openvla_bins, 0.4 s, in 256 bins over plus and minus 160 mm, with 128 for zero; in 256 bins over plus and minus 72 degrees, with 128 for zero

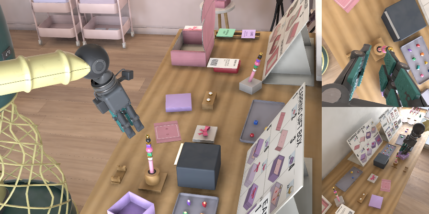R -83 50 1301, 37 70 62, 51 40 -76, 28. Camera 945, -8 -84 -54

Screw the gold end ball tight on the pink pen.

137 124 126 118 102 118 63
